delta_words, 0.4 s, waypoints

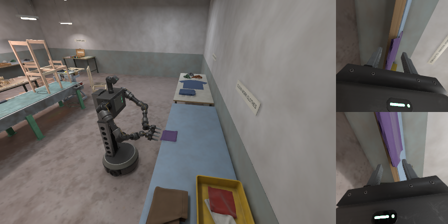R -107 1179 1360, 97 21 -15, 20 -98 -3, 54. L -84 1179 1503, 97 21 -16, 21 -98 -4, 54. Base. Camera 1180, 1 50 86, 100 -2 0

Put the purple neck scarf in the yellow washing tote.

R right 10 down 1 near 2 tipright 2 L right 10 down 1 near 1 tipright 2
